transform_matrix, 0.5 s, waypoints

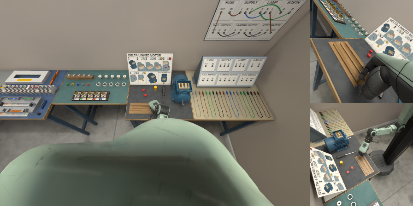R 469 162 36, 0 0 -100, 73 69 0, 7, tips 20 37 148, 21 75 150, 8 52 90, -13 49 79. Base. Camera 92 20 914, 46 15 -88, 31 -95 0
matrix: -0.688 0.726 -0.001 0.469 0.726 0.688 0.001 0.162 0.001 0.000 -1.000 0.036; gripper: 0.007; thumb: 0.020 0.037 0.148; index: 0.021 0.075 0.150; middle: 0.008 0.052 0.090; ring: -0.013 0.049 0.079
base: 0.000 0.000 0.000

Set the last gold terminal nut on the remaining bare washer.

matrix: -0.688 0.726 -0.001 0.475 0.726 0.688 0.001 0.168 0.001 -0.001 -1.000 0.023; gripper: 0.006; thumb: 0.020 0.038 0.148
